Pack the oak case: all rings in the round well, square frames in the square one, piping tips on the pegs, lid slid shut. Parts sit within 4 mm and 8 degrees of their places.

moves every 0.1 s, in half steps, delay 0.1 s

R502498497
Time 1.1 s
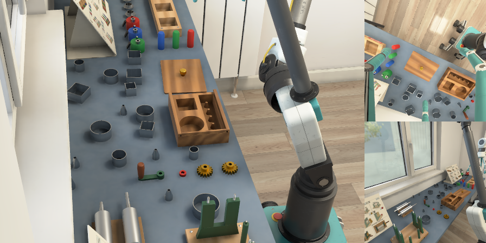C540 R538738710500600500510500401175t500404700i583548700m417548700e618708710

hold
R501500498e497496508
R501500498e501490513
Re505480516
Re507474520
Re509468521
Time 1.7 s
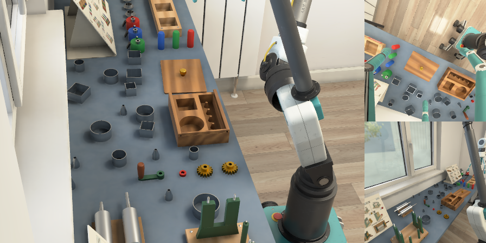C540 R538738710500600500510500401175t500404700i583548700m417548700e619705712

Re510464524
Re511460525
Re513458527
Re513458527
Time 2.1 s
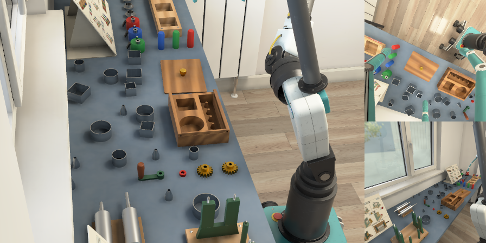C540 R538738710500600500510500401175t500404700i583548700m417548700e622698715

Re510460527
R502498497e508464523
Re506468522
R502496497e506474519
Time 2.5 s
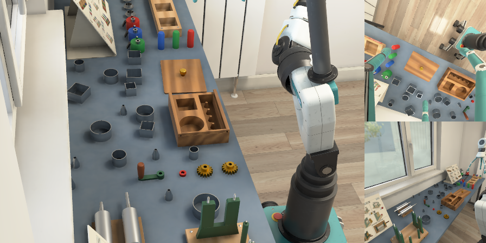C540 R538738710501600500510500401175t500404700i583548700m417548700e624692718

Re504482515
hold
hold
hold
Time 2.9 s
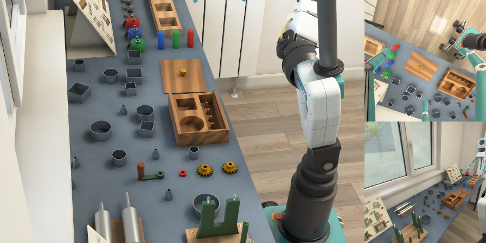C540 R538738710500600500510500401175t500404700i583548700m417548700e624689719

hold
hold
B500501502
B499506511
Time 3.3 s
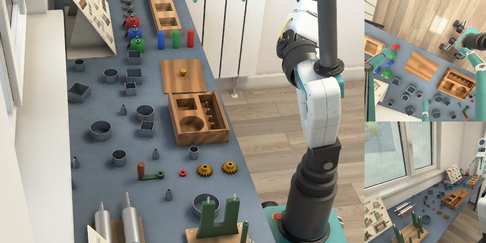C540 R538738710500600500510500401175t500404700i583548700m417548700e624689719

B498514526
B497523541
B496531554
B495536565
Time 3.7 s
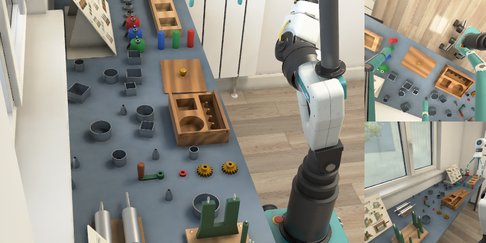C540 R531738697500600499519499402175t500404700i583548700m417548700e615688709

B494540573
B494541576
B494540575
B494537572
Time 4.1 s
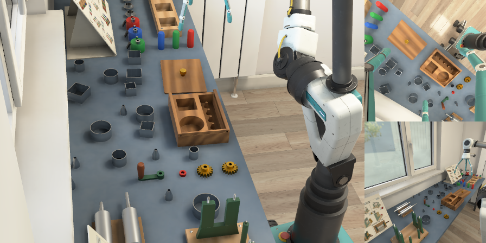C540 R520738657500600500539500408175t500404700i583548700m417548700e598688688

B494534565
B495529555
B497522541
B499514526
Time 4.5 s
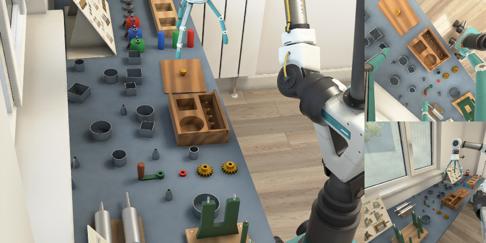C540 R517737624500600500554500416175t500404700i583548700m417548700e589689671

hold
hold
hold
hold
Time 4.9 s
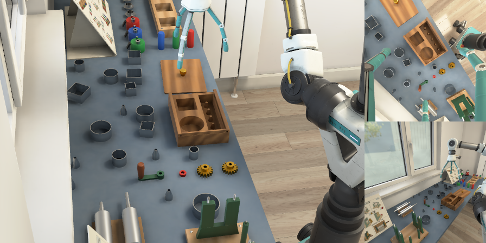C540 R516738619500600500557500418175t500404700i583548700m417548700e588689669

hold
hold
hold
hold
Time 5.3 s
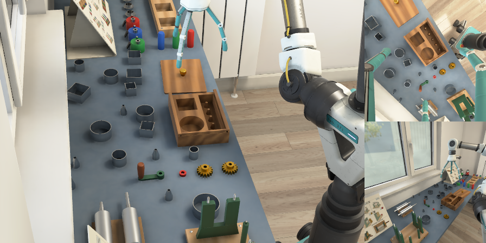C540 R517738619500600500557500418175t500404700i583548700m417548700e588689668

hold
hold
R506514478t500503500i497499500m503499500e473518513
R509534450t500509500i492496500m508496500e461522513
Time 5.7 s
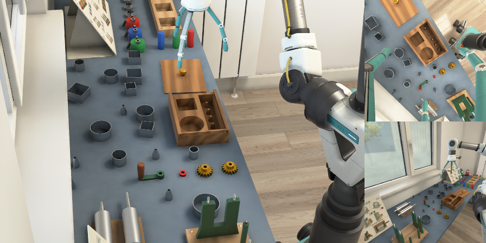C540 R517738618500600500556500417175t500405700i582548700m418548700e588689668

R512558419500496500500t500512500i490494500m510494500e438530514
R514572399500492500500t500511500i491494500m509494500e429526505
R518580387500488500500t500511500i491494500m509494500e429514493
R519584383499484502500t500511500i491495500m509495500
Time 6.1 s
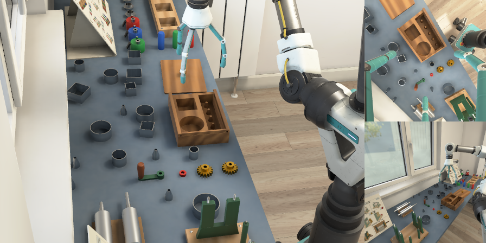C540 R518749604500600501559500419146t500421700i569540700m431540700e578692669

R520584381499482502500t500511500i491495500m509495500e424502472
R520584381497480500500t500511500i490495500m510495500e413506466
R519584383497480500500t500511500i490495500m510495500e413500454
R517586381498478499500t500511500i490494500m510494500
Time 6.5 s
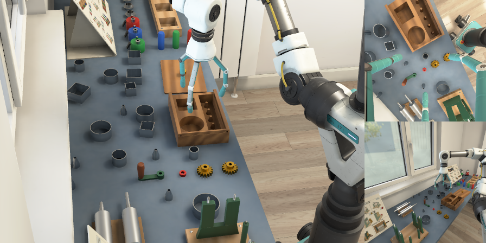C540 R521763585500600501568501426116t500436700i556533700m444533700e565691662

R519586383498478499500t500511500i490494500m510494500e416490429
R520586381497478500500t500502500i498498500m502498500e407502425
R517584381497478500500t500507500i492495500m508495500e397518425
R519584383497478500500t500503500i497498500m503498500e392524417
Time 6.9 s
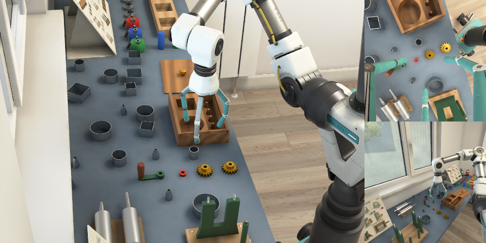C540 R524777566500600501576501435097t500446700i547527700m453527700e552688648

R519584383497478500500t500504500i495497500m505497500e388536409
R519586383497480500500t500499500i501501500m499500500e387548403
R518586384497482500500e388560399
R516586386497484500500i501501500m499501500e395570396
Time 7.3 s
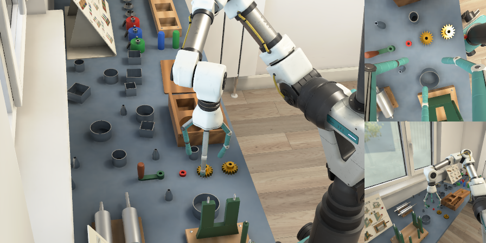C540 R526792547500600501583501444091t500448700i545526700m455525700e534694631

R516578400497488500500e409572407
R514568419497492500500e427570424
R510544448e451552455
hold
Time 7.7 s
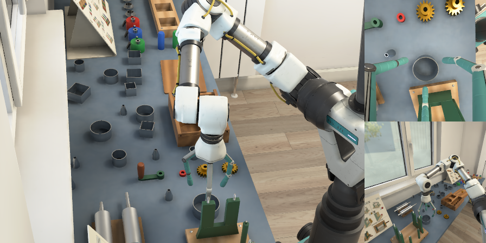C540 R528804532500600501586501449091t500448700i545526700m455526700e521704616

hold
hold
hold
hold
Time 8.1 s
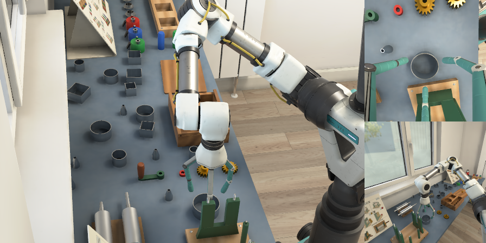C540 R529804531500600500586500449091t500448700i545526700m455526700e520705616

hold
R503496500
R506496499
hold
R506496499
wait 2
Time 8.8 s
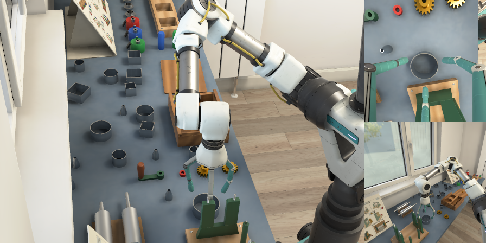C540 R529804531500600500586500449091t500448700i545526700m455526700e521705616

R500518500
R496536502501500498500t500502500i498499500m502499500
R496546502t500503499i496497499m504497499
R497540500t500508499i489494499m511494499
R500524500t500502500i497498500m503499500
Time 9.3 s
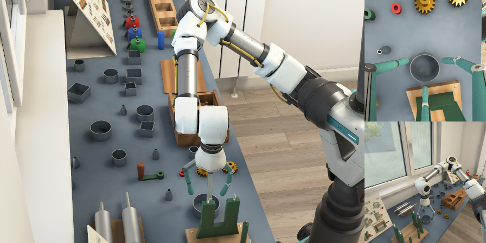C540 R528810531501600501586500449084t500451699i542524699m459524699e519707614

Rt500498501i503502501m496502501
R503502500i505503500m494503500
Rt500504500i497498500m503498500
Ri496497500m504498500
